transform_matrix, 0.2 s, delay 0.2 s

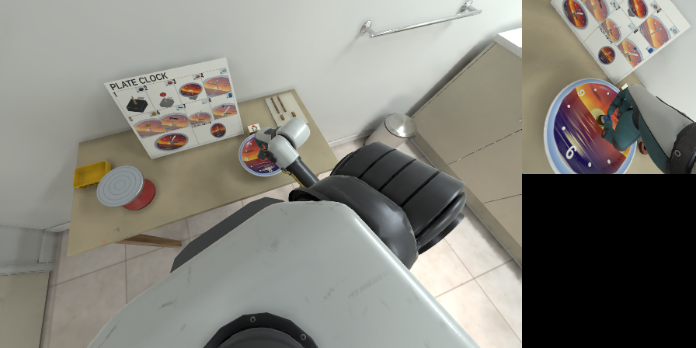R 343 -266 912, 0 0 -100, 100 10 0, 1, tips 16 34 107, 18 56 108, 6 44 65, -10 42 57, -22 41 52. Base. Head -35 65. Camera 41 -39 1505, 34 -24 -91, -57 -82 0
matrix: -0.097 0.995 -0.001 0.343 0.995 0.097 -0.002 -0.266 -0.002 -0.001 -1.000 0.912; gripper: 0.001; thumb: 0.016 0.034 0.107; index: 0.018 0.056 0.108; middle: 0.006 0.044 0.065; ring: -0.010 0.042 0.057; little: -0.022 0.041 0.052
base: 0.000 0.000 0.000
head: -0.610 1.133

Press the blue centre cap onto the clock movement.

matrix: -0.097 0.995 -0.002 0.343 0.995 0.097 -0.002 -0.266 -0.001 -0.002 -1.000 0.911; gripper: 0.000; thumb: 0.016 0.036 0.105; index: 0.020 0.051 0.105; ring: -0.011 0.042 0.057; little: -0.021 0.041 0.052
head: -0.607 1.131
